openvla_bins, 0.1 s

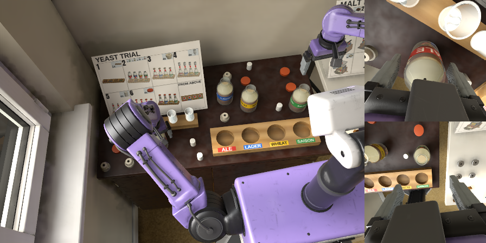R 458 -184 1071, 11 46 88, 98 -20 -2, 94. L -98 68 1259, 10 46 88, 92 -38 9, 94. Base. Camera 1193, -11 -46 -88

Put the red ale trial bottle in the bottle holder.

128 128 128 128 128 128 255 128 128 128 128 128 128 146 128 128 128
